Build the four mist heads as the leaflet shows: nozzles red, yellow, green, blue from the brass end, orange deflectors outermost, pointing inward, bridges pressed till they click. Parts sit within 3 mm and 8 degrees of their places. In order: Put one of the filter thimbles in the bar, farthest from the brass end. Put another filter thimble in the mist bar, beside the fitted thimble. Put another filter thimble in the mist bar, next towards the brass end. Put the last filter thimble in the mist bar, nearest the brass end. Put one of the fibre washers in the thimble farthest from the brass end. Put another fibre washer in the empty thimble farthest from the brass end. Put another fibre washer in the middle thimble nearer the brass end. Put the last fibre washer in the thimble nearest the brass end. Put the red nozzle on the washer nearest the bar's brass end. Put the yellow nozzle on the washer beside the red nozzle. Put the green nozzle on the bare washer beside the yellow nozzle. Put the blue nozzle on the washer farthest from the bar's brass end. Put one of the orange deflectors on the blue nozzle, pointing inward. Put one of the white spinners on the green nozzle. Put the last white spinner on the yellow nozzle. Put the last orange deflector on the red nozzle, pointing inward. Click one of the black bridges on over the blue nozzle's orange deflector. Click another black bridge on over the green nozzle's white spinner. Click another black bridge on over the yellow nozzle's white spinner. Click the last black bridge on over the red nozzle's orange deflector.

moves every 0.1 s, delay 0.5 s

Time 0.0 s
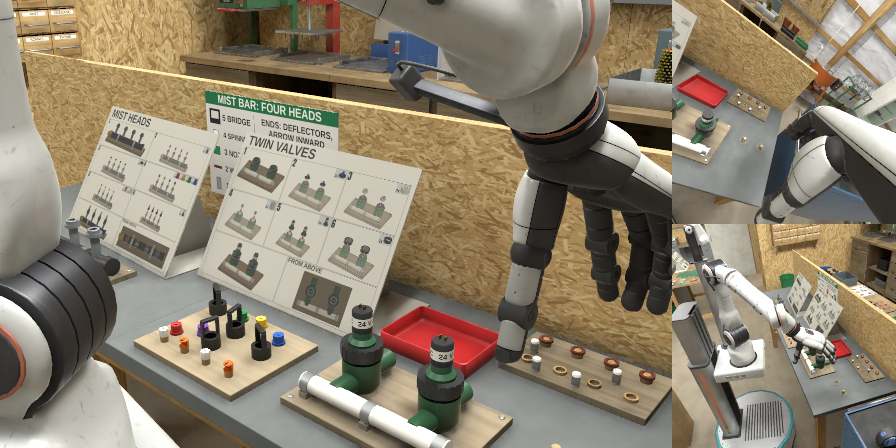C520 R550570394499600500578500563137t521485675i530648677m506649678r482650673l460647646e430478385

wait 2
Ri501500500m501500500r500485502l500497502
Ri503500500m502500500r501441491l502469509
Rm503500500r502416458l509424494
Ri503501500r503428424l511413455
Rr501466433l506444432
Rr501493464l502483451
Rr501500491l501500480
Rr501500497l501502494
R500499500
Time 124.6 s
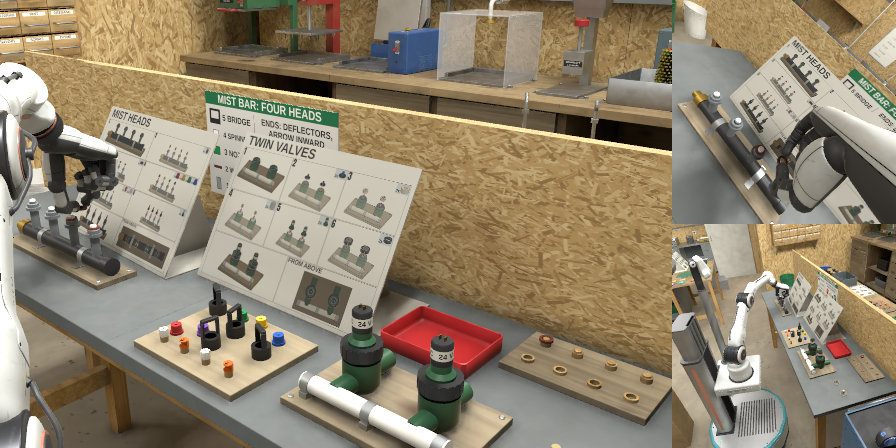C520 R374611581502600504536495593004t525548654i526584657m509562597r486558586l470557578e398549447

R501498499
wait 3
B499504500
B497516500
B494531500
B492543500
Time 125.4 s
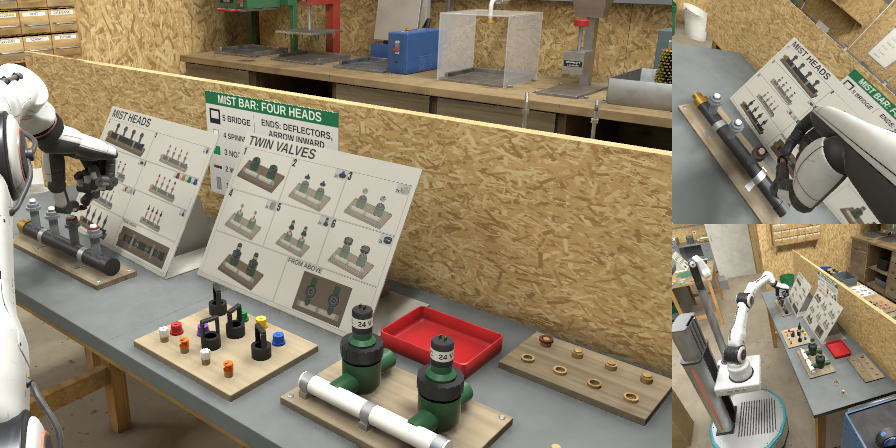C520 R375611581502600505536495593004t525548654i526584657m509562597r486558586l470557578e398548446

B490550500
B491548500
B492540500
B495527500
B498512500
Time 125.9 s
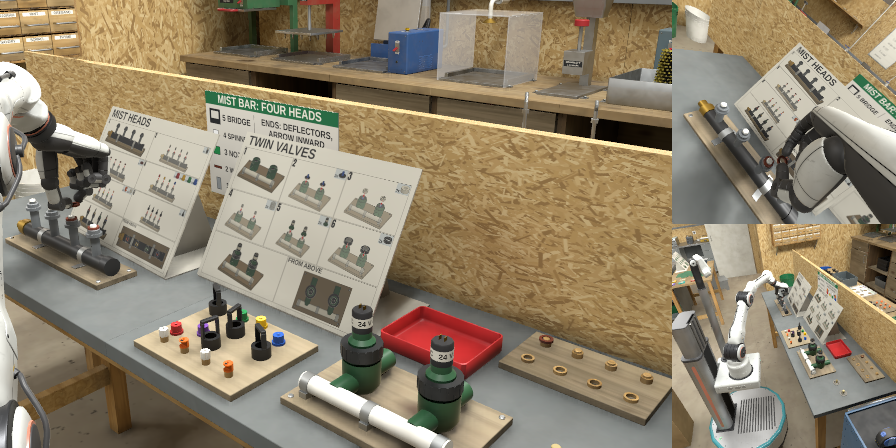C520 R365611589501600505536495593004t525547654i526584657m509562597r486558586l470557578e389549454

hold
hold
hold
hold
hold
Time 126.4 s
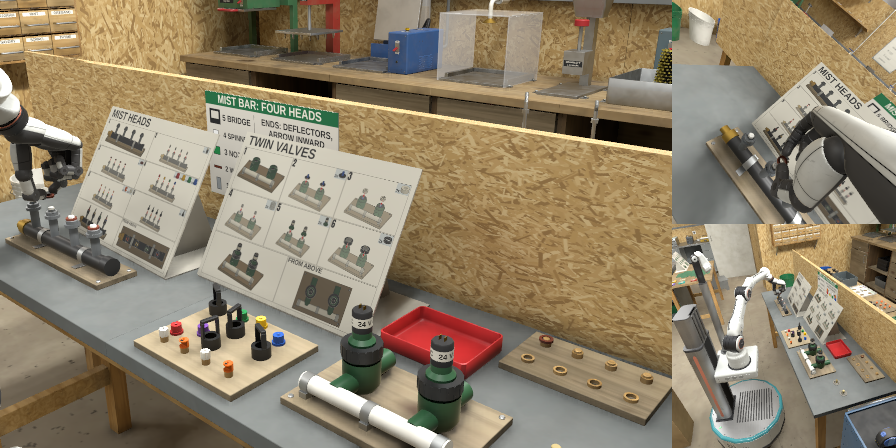C520 R351611601502600505536495593004t525548654i526584657m509562597r486558586l470557578e375548466

hold
hold
hold
hold
R501507499
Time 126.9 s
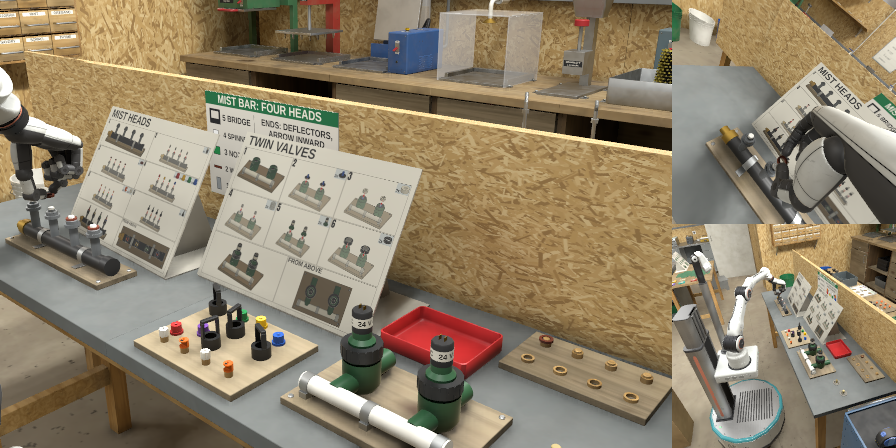C520 R351611601502600505536495593004t525548654i526584657m509562597r486558586l470557578e375548466

R501514500
R501515500
R500510499
R500506499
R500505499
R500504499
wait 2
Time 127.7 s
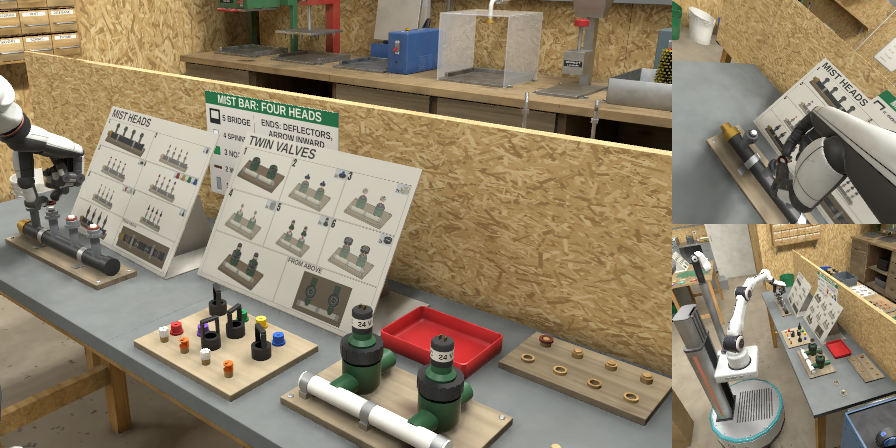C520 R352616601502600505536495593004t525548654i526584657m509562597r486558586l470557578e375549466

hold
hold
hold
hold
hold
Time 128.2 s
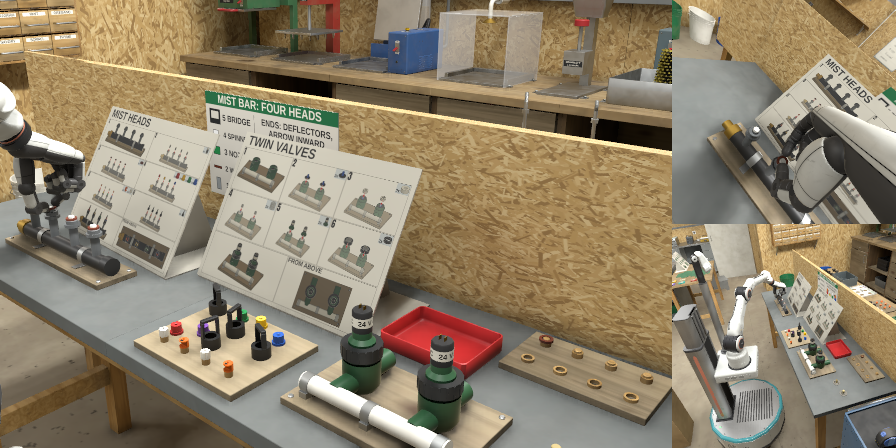C520 R351619601502600505536495593005t524547654i526583657m509562597r486558586l470557578e375549466

hold
hold
hold
hold
hold
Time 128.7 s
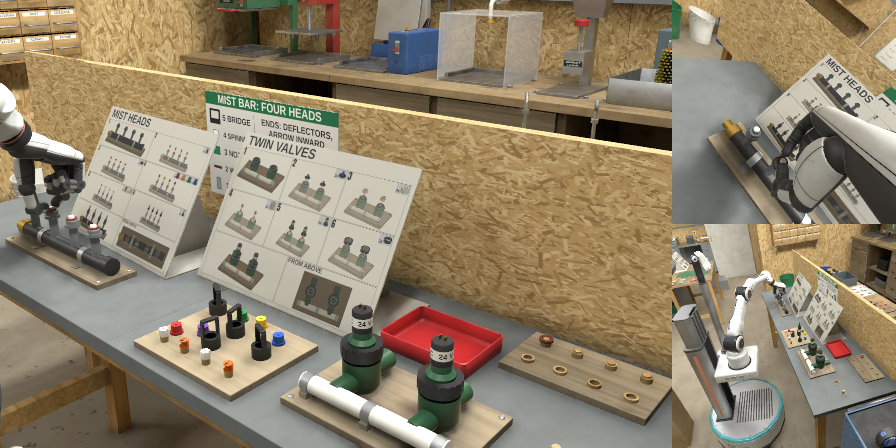C520 R351618601502600505536495593004t524547654i526583657m509562597r486558586l470557578e375549466

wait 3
Rt501503500
Rt500501500i500499499
Rt500499500i500501500
hold
Rt500498499i500502500
Rt500497500i499505500m500500503r500499503l500499502
Rt500498500m500499505r500498504l500498504
Rr500498504
Rm500499504r500500503l501499503
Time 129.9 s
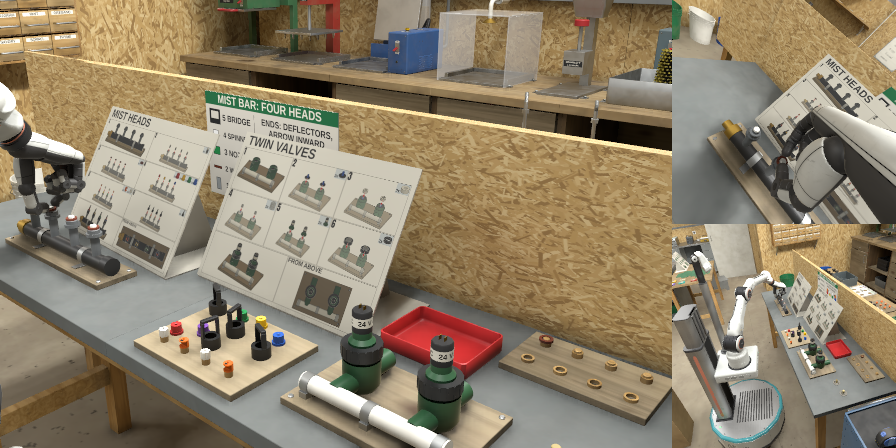C520 R351618601502600505536495593005t524547655i526583656m509562597r486558586l470557578e375549466

Rm500500503r500500503l501500503
Rm500501503
Rr500500502
Rm500501502
hold
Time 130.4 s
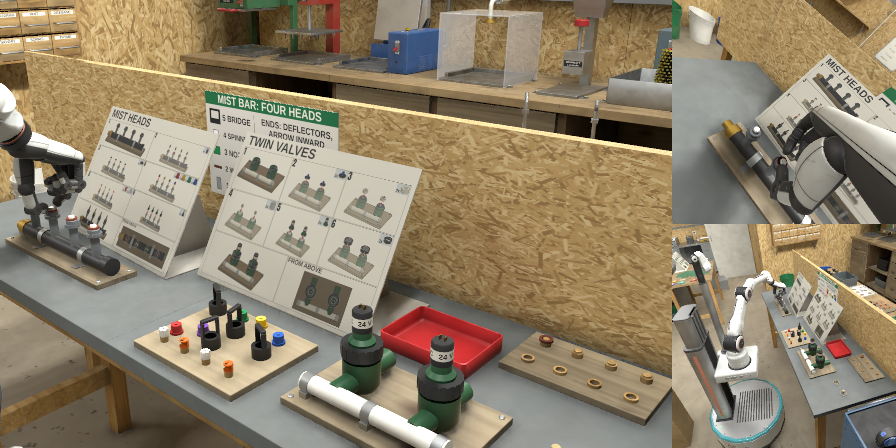C520 R351618601502600505536495593010t524544654i525589657m509561601r486556590l469555582e375549466

R502494497r500500501
R503487495
R512482486
R525484473500501500500
R535487464500502500500
R539489461499503500500
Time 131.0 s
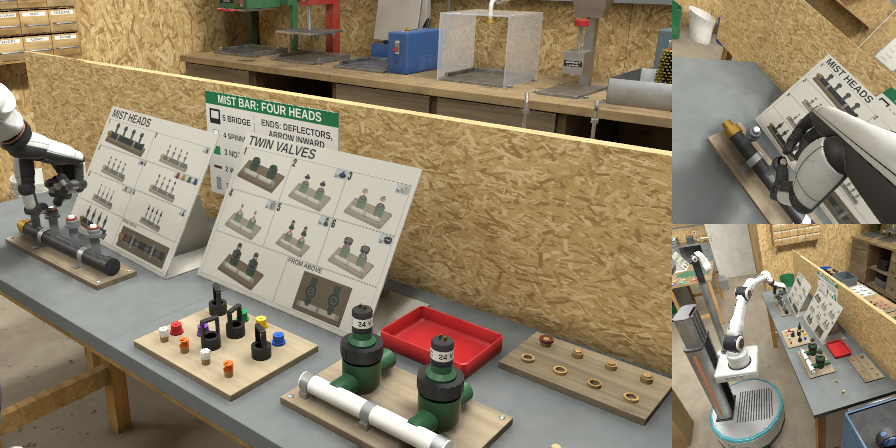C520 R352618601502600505536495593010t524544654i525589657m509562605r486557593l470555584e375549466

R539491463499505500500
R541491464499507500500
R542492464499508500500
R542492465499509499500
R543493467498509499500
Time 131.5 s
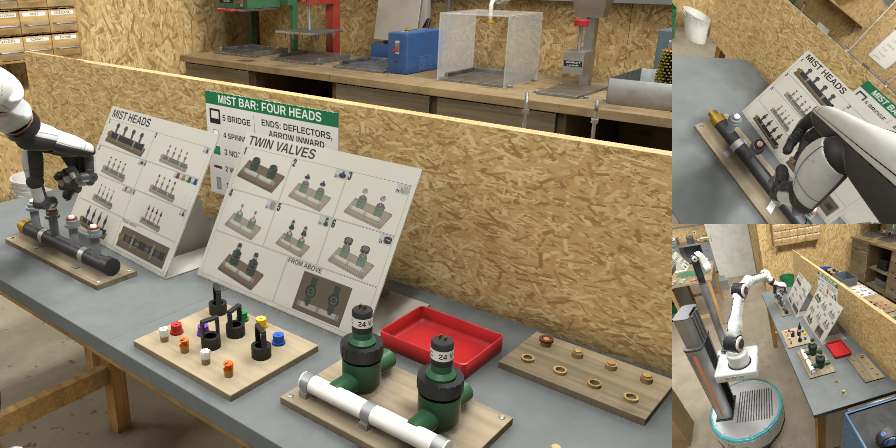C520 R365611586501600506538494592010t524544654i525589657m509562605r486557594l470556584e382534451

R544493467498510499500
R546493467498510499500
R545493469499510499500
R546494470499510500500
R547495470498510499500
